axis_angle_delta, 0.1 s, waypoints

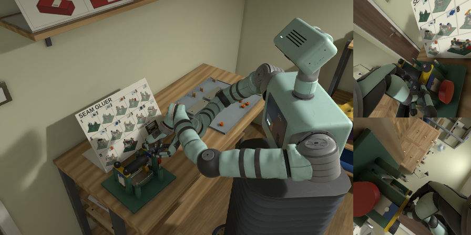R 519 -98 150, 96 -12 -25, 13 99 1, 9, tips 12 24 104, 13 55 105, 6 37 59. L 523 -97 155, 0 1 -100, -94 -35 -1, 9, tips 14 -23 104, 13 -54 105, 5 -36 59. Base. Camera 463 763 992, -3 -79 -61, -100 4 0

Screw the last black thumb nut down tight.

right position: 0.0 -0.1 0.1; rotation: 0.00 0.00 -1.00 3.8; gripper: 0.0; thumb: 0.5 3.5 -1.9; index: 0.7 -3.6 -2.1; middle: 0.0 0.0 -0.2
left position: -0.1 0.0 0.0; rotation: -0.08 0.01 -1.00 3.4; gripper: 0.0; thumb: 0.3 -3.5 -1.7; index: 0.7 3.6 -2.1; middle: 0.0 0.0 -0.2
base: 0.0 0.0 0.0
